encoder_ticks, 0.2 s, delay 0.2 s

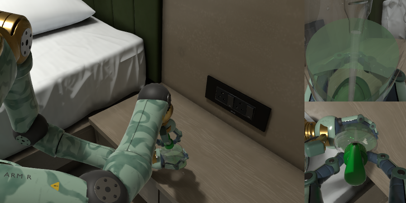R joints 82 -8 -83 76 54 -77 72, 432 185 146, 18 26 -95, 97 14 22, 17, tips 0 -14 96, 0 14 96. L joints 8 7 -3 84 19 28 62, 478 206 82, 98 6 18, 11 -96 -27, 0, tips 0 5 94, 0 -2 93. Torso joints 62. Camera 442 -363 685, -7 80 -60, 100 8 -1
2985,1960,1107,2917,2660,1173,2870,17,0,-14,96,0,14,96,2140,2132,2013,2998,2269,2372,2756,0,0,5,94,0,-2,93,62

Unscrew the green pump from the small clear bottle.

3058,1966,1023,2921,2742,1234,2328,3,0,14,77,0,-24,65,2140,2134,2011,2998,2269,2374,2759,0,0,-19,75,0,25,69,62
